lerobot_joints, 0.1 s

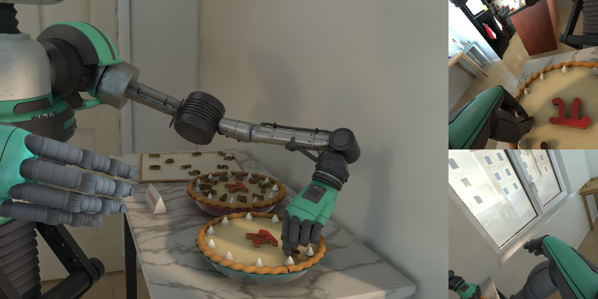R joints -10 43 41 134 -96 61 -124, 420 -285 327, 35 85 -39, 93 -35 7, 96, tips 15 -12 123, 21 106 124, 4 106 125, -13 107 122, -28 104 102. L joints 68 16 -43 38 82 -101 -88, 550 150 59, -14 4 -99, 28 96 0, 0, tips 15 -38 124, 16 -57 126, 7 -45 64, -10 -42 57, -22 -42 51. Torso joints 307. Base. Camera 704 -654 473, -34 90 -27, 93 36 3
{"right_j1.pos": -10.0, "right_j2.pos": 42.6, "right_j3.pos": 41.5, "right_j4.pos": 133.9, "right_j5.pos": -95.6, "right_j6.pos": 61.2, "right_j7.pos": -123.8, "right_grip.pos": 100, "right_thumb_x.pos": 14.9, "right_thumb_y.pos": -12.0, "right_thumb_z.pos": 123.1, "right_index_x.pos": 21.1, "right_index_y.pos": 105.6, "right_index_z.pos": 124.2, "right_middle_x.pos": 3.9, "right_middle_y.pos": 106.3, "right_middle_z.pos": 125.3, "right_ring_x.pos": -12.5, "right_ring_y.pos": 106.7, "right_ring_z.pos": 121.6, "right_little_x.pos": -28.1, "right_little_y.pos": 104.4, "right_little_z.pos": 102.2, "left_j1.pos": 67.8, "left_j2.pos": 15.8, "left_j3.pos": -43.5, "left_j4.pos": 38.0, "left_j5.pos": 81.9, "left_j6.pos": -101.0, "left_j7.pos": -88.3, "left_grip.pos": 0, "left_thumb_x.pos": 15.1, "left_thumb_y.pos": -38.4, "left_thumb_z.pos": 124.2, "left_index_x.pos": 15.9, "left_index_y.pos": -56.8, "left_index_z.pos": 125.6, "left_middle_x.pos": 6.5, "left_middle_y.pos": -45.1, "left_middle_z.pos": 64.0, "left_ring_x.pos": -10.5, "left_ring_y.pos": -41.7, "left_ring_z.pos": 56.6, "left_little_x.pos": -22.0, "left_little_y.pos": -41.7, "left_little_z.pos": 51.3, "t1.pos": 307.4, "forward.pos": 0.0, "left.pos": 0.0, "turn_left.pos": 0.0}

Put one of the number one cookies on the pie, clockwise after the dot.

{"right_j1.pos": -10.0, "right_j2.pos": 42.6, "right_j3.pos": 41.5, "right_j4.pos": 133.9, "right_j5.pos": -95.6, "right_j6.pos": 61.2, "right_j7.pos": -123.8, "right_grip.pos": 100, "right_thumb_x.pos": 14.9, "right_thumb_y.pos": -12.0, "right_thumb_z.pos": 123.1, "right_index_x.pos": 21.1, "right_index_y.pos": 105.6, "right_index_z.pos": 124.2, "right_middle_x.pos": 3.9, "right_middle_y.pos": 106.3, "right_middle_z.pos": 125.3, "right_ring_x.pos": -12.6, "right_ring_y.pos": 106.7, "right_ring_z.pos": 121.6, "right_little_x.pos": -28.1, "right_little_y.pos": 104.3, "right_little_z.pos": 102.2, "left_j1.pos": 67.7, "left_j2.pos": 15.6, "left_j3.pos": -43.6, "left_j4.pos": 37.4, "left_j5.pos": 81.7, "left_j6.pos": -100.6, "left_j7.pos": -88.9, "left_grip.pos": 0, "left_thumb_x.pos": 16.0, "left_thumb_y.pos": -46.8, "left_thumb_z.pos": 121.5, "left_index_x.pos": 16.9, "left_index_y.pos": -48.9, "left_index_z.pos": 123.0, "left_middle_x.pos": 6.5, "left_middle_y.pos": -44.5, "left_middle_z.pos": 64.1, "left_ring_x.pos": -10.6, "left_ring_y.pos": -41.9, "left_ring_z.pos": 56.5, "left_little_x.pos": -21.4, "left_little_y.pos": -41.3, "left_little_z.pos": 51.5, "t1.pos": 307.5, "forward.pos": -0.1, "left.pos": 0.1, "turn_left.pos": 0.0}
